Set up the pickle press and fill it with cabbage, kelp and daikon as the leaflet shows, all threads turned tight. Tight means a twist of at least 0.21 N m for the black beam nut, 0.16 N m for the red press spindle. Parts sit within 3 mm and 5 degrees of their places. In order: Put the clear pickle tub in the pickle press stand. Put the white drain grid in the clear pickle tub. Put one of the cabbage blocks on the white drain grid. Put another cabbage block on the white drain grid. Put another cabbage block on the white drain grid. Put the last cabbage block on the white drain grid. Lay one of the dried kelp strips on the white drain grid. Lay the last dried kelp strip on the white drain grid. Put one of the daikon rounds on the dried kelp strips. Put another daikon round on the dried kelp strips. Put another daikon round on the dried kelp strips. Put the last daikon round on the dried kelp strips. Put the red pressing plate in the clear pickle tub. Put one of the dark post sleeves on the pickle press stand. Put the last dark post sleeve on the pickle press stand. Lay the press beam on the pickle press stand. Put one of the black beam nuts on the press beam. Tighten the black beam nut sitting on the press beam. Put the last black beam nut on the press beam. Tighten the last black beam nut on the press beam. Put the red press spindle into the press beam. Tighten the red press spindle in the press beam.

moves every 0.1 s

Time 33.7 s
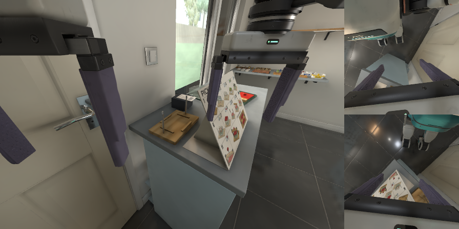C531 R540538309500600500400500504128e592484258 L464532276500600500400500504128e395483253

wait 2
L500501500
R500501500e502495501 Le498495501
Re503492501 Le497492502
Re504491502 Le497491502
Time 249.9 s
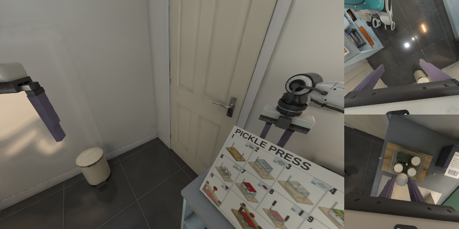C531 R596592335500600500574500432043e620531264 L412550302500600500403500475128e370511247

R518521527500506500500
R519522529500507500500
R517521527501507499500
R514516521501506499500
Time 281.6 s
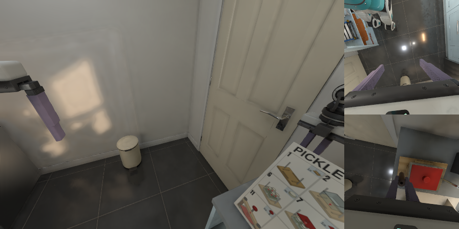C531 R629598327500600500539500408022e628537252 L412549302500600500403500475128e370511247

R500526501
R500521500
R500513500
R500506500
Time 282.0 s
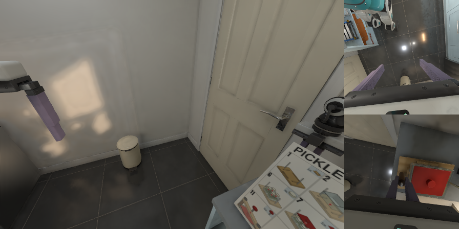C531 R629607327500600500539500408022e628540252 L412549302500600500403500475128e370511247

hold
hold
hold
R500500500500500500514
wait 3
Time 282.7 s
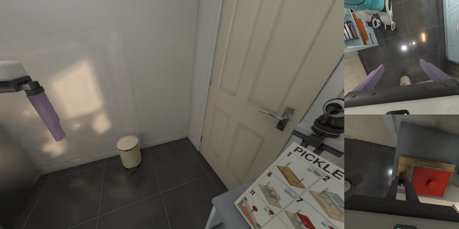C531 R629608327500600500539500408029e628540252 L412549302500600500403500475128e370511247

hold
hold
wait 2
R500493500
R500487500
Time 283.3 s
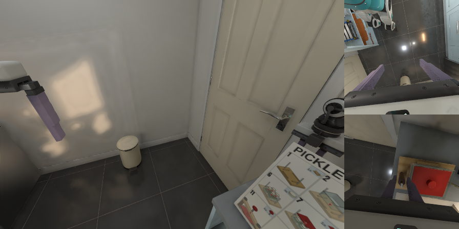C531 R629606327500600500539500408036e628540252 L412549302500600500403500475128e370511247

R500481500
R500477499
R504471498500499500500
R510469495500498500504
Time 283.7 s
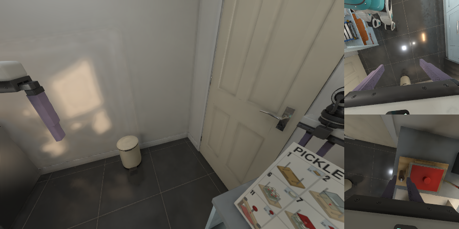C531 R630594326500600500540500408036e628536251 L412549302500600500403500475128e370511247

R520477490500498500500
R531489485500498500500
R539496481500497500500
R542498481500497500500
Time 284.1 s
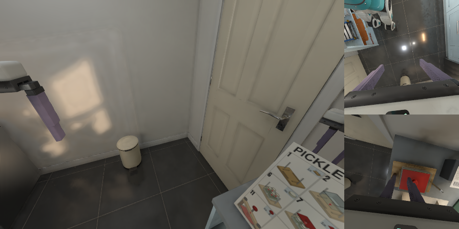C531 R642590320500600501543501410040e630535247 L412549302500600500403500475128e370511247

R534500484
R523502489499499500500
R511502495
R503501499500499499500
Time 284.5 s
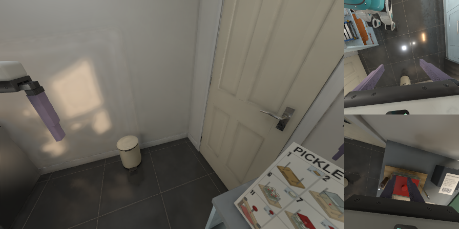C531 R653590315499600500545500411040e631536245 L412549302500600500403500475128e370511247

hold
hold
B499500501
B492500507
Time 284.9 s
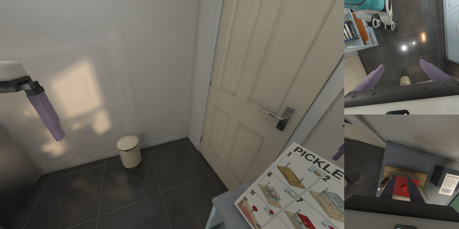C531 R653590315500600500546500411040e631536244 L412549302500600500403500475128e370511247

B480500519
R499499498 B466499532
R498498498 L498499496 B454498543
Re500496500 B446498551
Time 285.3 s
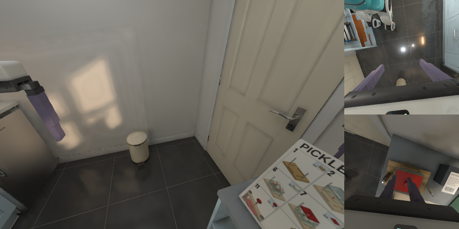C531 R653590315500600500546500411040e631536244 L412549302500600500403500475128e370511247

B441497555
R500500501 B440497556
B443497554
B450497548
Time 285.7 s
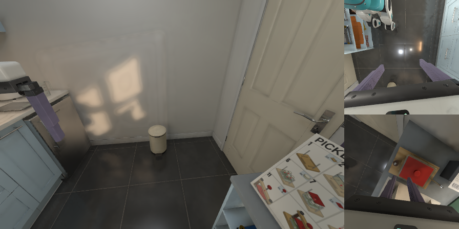C530 R653590316500600500546500411040e631535245 L412550302500600501403500475128e370512247

B460498538
R501501501 B472499527
B486500514
R501501500 L501501503 B493500499
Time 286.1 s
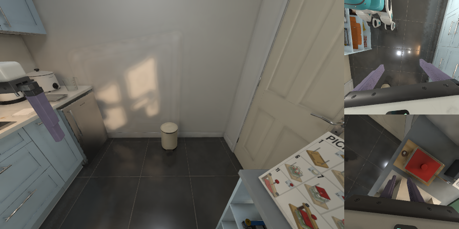C530 R653590316500600500546500411040e631535245 L412549302500600501403500475128e370512247

B488500482
B474501467
R502498496 L502498496 B460502453
R501498495 L501498496 B450503442
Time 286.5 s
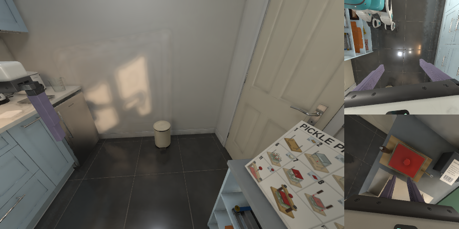C531 R653590315500600500546500411040e631535244 L412550302500600500403500475128e370511247

L501499499 B444503435
R500500499 B442503432
L500500500 B444503434
B449503440
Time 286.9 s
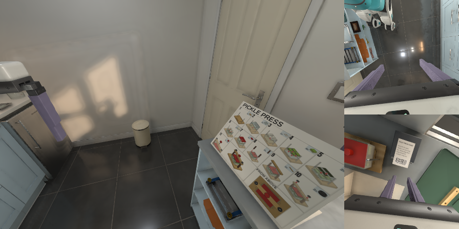C531 R653590315500600500546500411040e631535244 L413549302500600500403500475128e370511248

B457503449
R499500502 B468502461
R499501503 B482501477
R499501503 L499501502 B495500491
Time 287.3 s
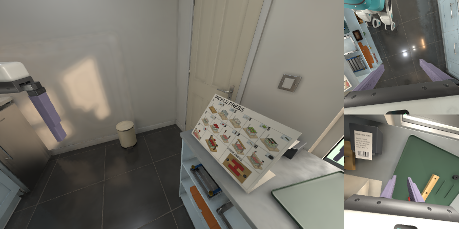C530 R653590315500600501546501411040e631535245 L413549302500600501403500475128e370511248

R498501504 L498501502 B505500491
B513499478
R502501499 L501500501 B520499463
B525499451
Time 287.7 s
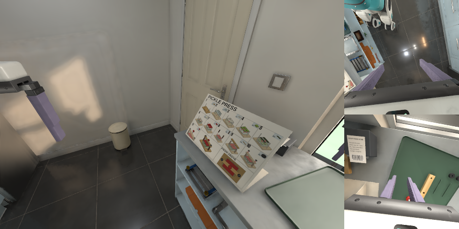C530 R653590315500600500546500411040e631535245 L412549302500600501403500475128e370511247

R501501500 B530498441
R500500500 B534498433
L501500501 B536498429
R501501500 B536498428
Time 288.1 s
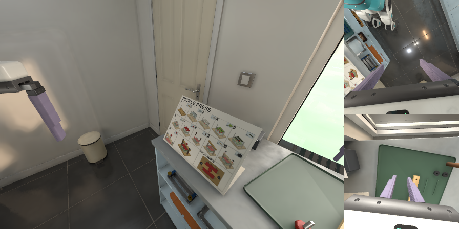C531 R653590315500600500546500411040e631535244 L413550302500600500403500475128e370511247

B535497430
B533497434
B530498442
B525499452
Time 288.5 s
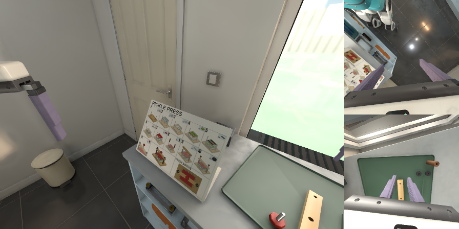C531 R653590315500600500546500411040e631535244 L413549302500600500403500475128e370511247

R499499500 B519500464
L499500498 B511500477
R499499500 B504500490
R498499500 L499499498
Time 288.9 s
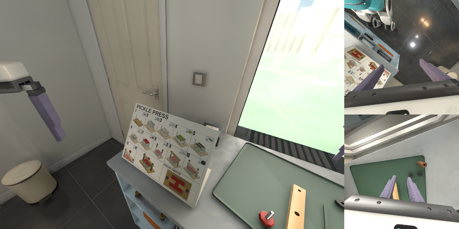C531 R653590315500600500546500411040e631535244 L412550302500600500403500475128e370511247

hold
hold
hold
hold
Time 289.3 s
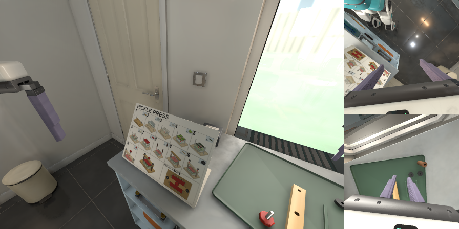C531 R653590315500600500546500411040e631535244 L412549302500600500403500475128e370511247

hold
R509504495
R519509489500499500500
R529514484500498500500
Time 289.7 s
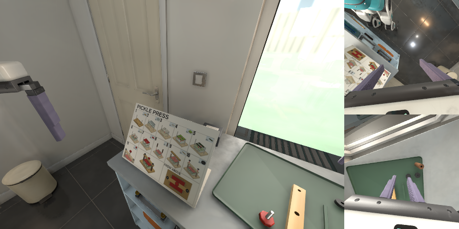C531 R658593312500600500547500412040e631536243 L412549302500600500403500475128e370511247

R535517481500497500500
R537518480500497500500
R535516480500498500500
R527513485
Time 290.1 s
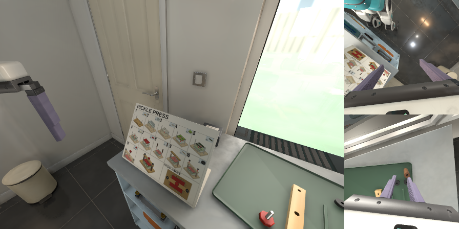C531 R674600303499600500550500413040e632538241 L412549302500600500403500475128e370511247

R519509490500499499500
R510504495
hold
hold
hold
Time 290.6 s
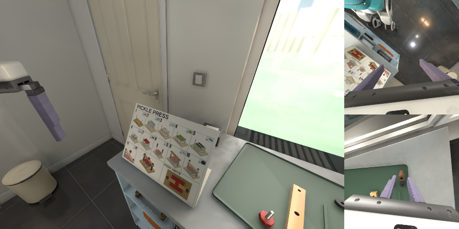C531 R677602301500600500550500414040e632539241 L412549302500600500403500475128e370511247

hold
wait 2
R499504500500499500500
R499509499
R499516499
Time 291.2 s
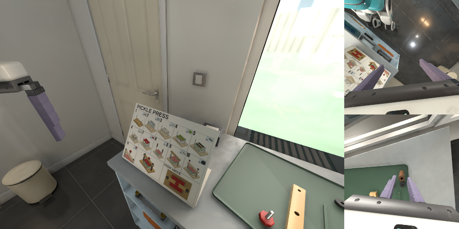C531 R677604301500600500551500414040e632539240 L412549302500600500403500475128e370511247

R500520500
R500518500
R500513500
R500507500
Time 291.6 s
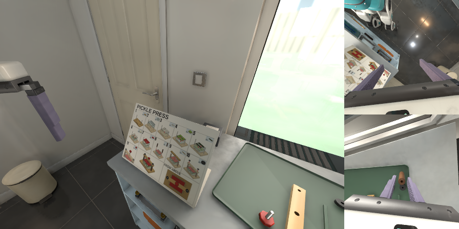C531 R677611301500600500551500414040e632541240 L412549302500600500403500475128e370511247

hold
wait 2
R500500500500500500476
hold
hold
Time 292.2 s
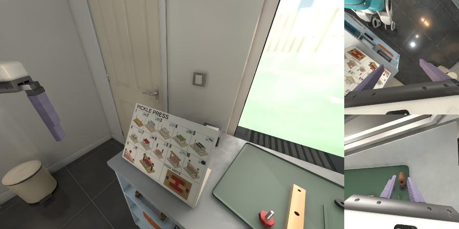C531 R677612301500600500551500414036e632541240 L412549302500600500403500475128e370511247

hold
hold
hold
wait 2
R496488503500498500500
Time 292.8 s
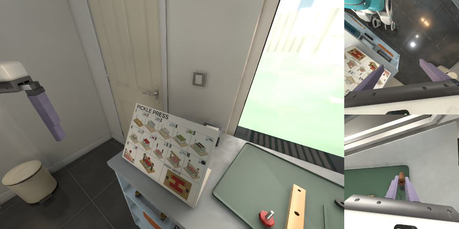C531 R677611301500600500551500414022e632541240 L412549302500600500403500475128e370511247

R490476507500495500500
R480469514500493500500
R470466520500491501500
R465466523500490500500
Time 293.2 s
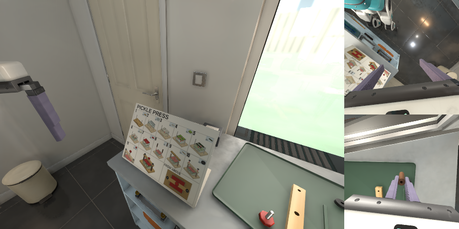C531 R667597308500600500561500421022e632538241 L412549302500600500403500475128e370511247

R463467525500490500500
R463468525499490500500
R463469525499490501500e490485522
R463470525500490501500
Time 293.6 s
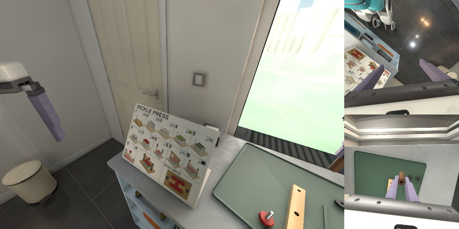C531 R650584319500600500573500431022e629534249 L412550302500600500403500475128e370512247

R465471523500490500500
R472477519500492500500
R480484513500495501500
R490492506500497501500
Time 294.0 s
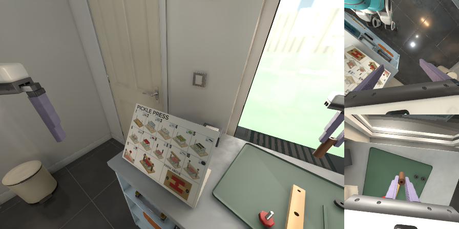C531 R639575327500600500579500439022e624529256 L412550302500600500403500475128e370512247

hold
hold
hold
B500500501
B500500507
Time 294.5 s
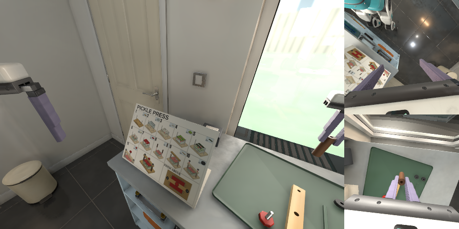C531 R639575327500600500580500440022e624529257 L412550302500600500403500475128e370512247

B500500517
B500500530
R498500502 B500500542
L499500499 B500500553
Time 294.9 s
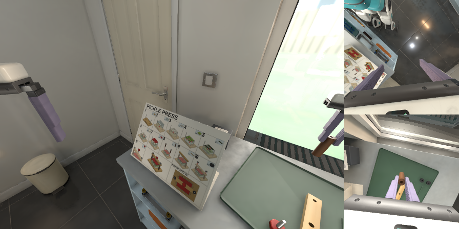C531 R639575327499600500580500440022e624529257 L412550302500600500403500475128e370512247

R499499501500500499500 L499500499 B500500561
B500500568
L499500500 B500500572
R499500500 B500500575
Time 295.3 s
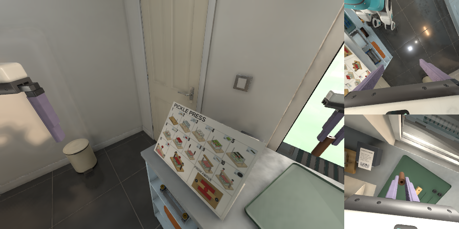C531 R639575327500600500580500440022e624529257 L412550302500600500403500475128e370512247

B500500575
L500500499 B500500573
B500500569
R501500500 B500500563
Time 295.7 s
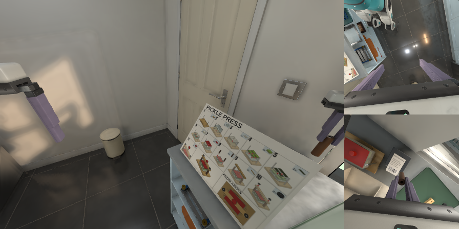C531 R639575327500600499580499440022e624529257 L412550302500600500403500475128e370512247

B500500555
B500500546
L501500501 B500500535
R501500499 B500500523
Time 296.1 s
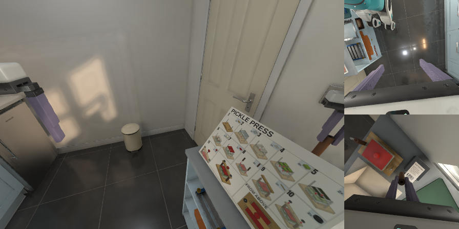C531 R639575327500600499580499440022e624529257 L412550302500600500403500475128e370512247

R501500499501500501500 B500500510
R502500499 L501500500
hold
hold
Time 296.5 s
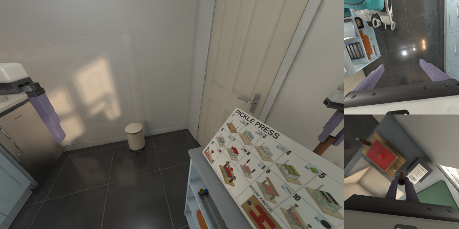C531 R639575327499600500580501440022e624529257 L412550302500600500403500475128e370512247

hold
R496500504500497500500
R491500508500493500500
R487501512500490500500
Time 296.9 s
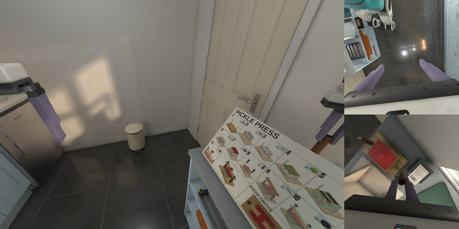C531 R637575329499600500583501444022e623529258 L412550302500600500403500475128e370512247

R486501513500489499500
R489503511500491499500
R494504506500494500500
R497503503
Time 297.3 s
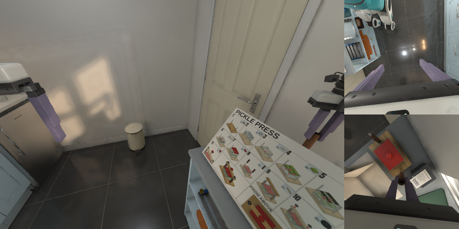C531 R633576333500600500590500456022e621529262 L412550302500600500403500475128e370512247

hold
R500500500
hold
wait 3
R499502500500499500500
